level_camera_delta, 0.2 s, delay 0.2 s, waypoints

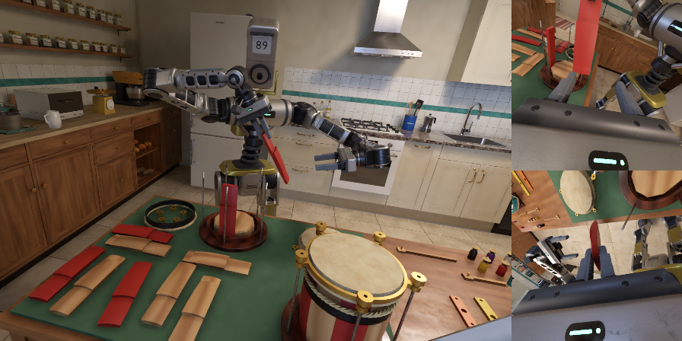R 52 214 887, 52 86 5, -84 49 25, 12. L 251 302 913, -95 26 16, 14 -10 99, 71. Base. Camera 572, 3 36 93, 100 -8 0

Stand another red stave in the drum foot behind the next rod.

R480550460500510526488 L520495510481505485500 B500500500
